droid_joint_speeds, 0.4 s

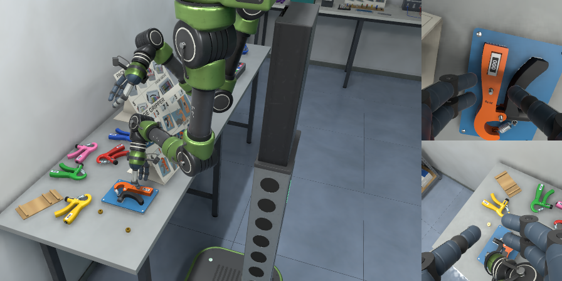R joints -32 8 132 48 -98 96, 435 112 434, 47 44 -76, 61 -79 -7, 22, tips 0 -20 146, 12 19 147, -12 19 147. L joints -32 -1 88 -32 -111 -57, 386 91 73, 0 -2 -100, -10 99 -2, 33, tips 0 26 146, 12 -24 146, -12 -24 146. Torso joints 836. Base. Camera -203 1043 1035, 25 -78 -57, -95 -32 3

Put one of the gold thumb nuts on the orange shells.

[0.00, 0.00, 0.00, 0.00, 0.00, 0.00, 0.82, 0.000, 0.000, 0.000, 0.000, 0.000, 0.000, 0.000, 0.000, 0.000, 0.28, -0.18, 0.27, -0.04, 0.02, -0.30, 0.74, 0.000, 0.000, 0.000, 0.000, 0.000, 0.000, 0.000, 0.000, 0.000, 0.000, 0.000, 0.000, 0.000]
